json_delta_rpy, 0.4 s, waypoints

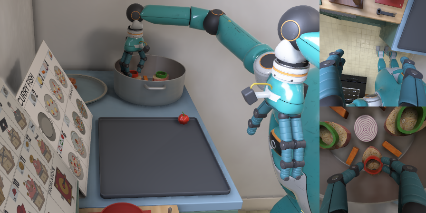R 447 -639 63, -2 -1 -100, 87 50 -2, 40, tips 0 -29 145, 12 27 147, -12 29 147. L 376 244 264, 0 0 -100, 0 -100 0, 126, tips 0 75 145, 12 -74 147, -12 -74 147. Base. Camera 776 783 651, -27 -85 -45, -96 26 8

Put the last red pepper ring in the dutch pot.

{"right": {"position": {"x": 0.0, "y": 0.0, "z": 12.3}, "grip": 0.39, "thumb": {"thumb_x": 0.0, "thumb_y": -4.7, "thumb_z": 0.2}, "index": {"index_x": 0.0, "index_y": 5.2, "index_z": 0.1}, "middle": {"middle_x": 0.0, "middle_y": 4.7, "middle_z": 0.2}}, "base": {"forward": 0.0, "left": -0.2, "turn_left": 0.0}}
